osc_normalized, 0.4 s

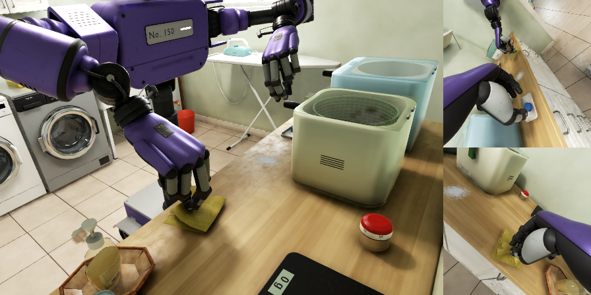R 666 -483 44, 0 0 -100, 98 18 0, 0, tips 29 73 215, 41 95 219, 11 92 217, -18 75 98, -39 74 89. L 614 124 147, 32 0 -95, -14 99 -5, 56, tips 26 -41 218, 41 -122 220, 11 -123 219, -17 -70 116, -37 -68 105. Camera 1149 -890 515, -58 67 -47, 78 62 -7

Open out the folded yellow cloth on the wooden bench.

[0.394, 0.063, 0.230, -0.006, 0.036, 0.001, 1.00, 0.000, 0.000, 0.000, 0.000, 0.000, 0.000, 0.000, 0.000, 0.000, 0.000, 0.000, 0.000, 0.000, 0.000, 0.000, 0.000, 0.000, 0.000, 0.000, 0.000, 0.000, 0.34, 0.000, 0.000, 0.000, 0.000, 0.000, 0.000, 0.000, 0.000, 0.000, 0.000, 0.000, 0.000, 0.000, 0.000, 0.000]
